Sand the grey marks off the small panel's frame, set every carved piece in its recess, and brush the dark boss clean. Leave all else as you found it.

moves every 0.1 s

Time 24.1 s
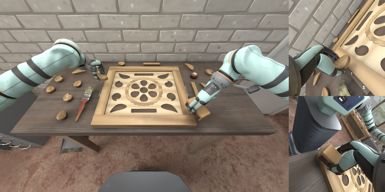C552 R555592304499600500410499456043t513514605i517571607m503567606e623557263 L444593354501600500483500401030t512484604i517443605m503440605e388561278 E500540

R558508507500520499500 L545505530501496500500t502485497m500506498
R553511506500518499500 L540507528501496500500
R543515505500515499500 L532509523
R532517503500512499500 L524510516501498500500
R520516502500508499500 L514510510
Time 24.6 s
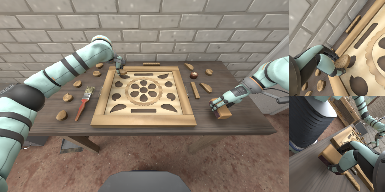C552 R582599308499600500401499487043t513514605i517572607m503567606e630551246 L464596368500600500489500401030t513484604i517443605m503441605e409564292 E500540

R511513500500504499500 L506509505500499499500
R504509499 L501506502
R500505499 L499503500
L499501499
hold
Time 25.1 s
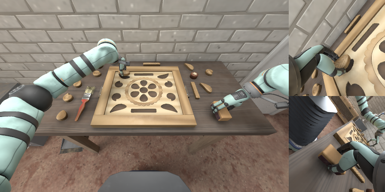C552 R585605309500600500400500491043t513514605i517572607m503567606e631552245 L467600370500600500489500401030t513484604i517443605m503441605e413566293 E500540

hold
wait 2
R498498499 L497499499
R497498499
R497498498 L498498499
L498498499t500486497
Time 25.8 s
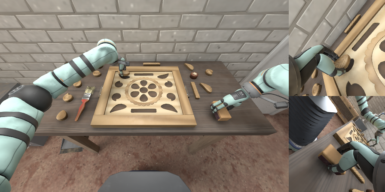C552 R585604309500600500400500491043t513514605i517572607m503567606e631552245 L466600370501600500489500401030t513484604i517443605m503441605e412566293 E500540

hold
hold
R499502499 L499502498500501500500
R499506499 L499506497500502500500
R499507499 L499508498500502500500
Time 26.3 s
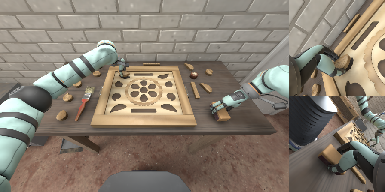C552 R585606309500600500400500491043t513514605i517572607m503567606e631553246 L466602370500600500488500401030t513485604i517443605m503441605e412566293 E500540

R499506499 L499508499501502500500
R499504499 L500507498
R499502499 L500505498
L499502499
L499501499
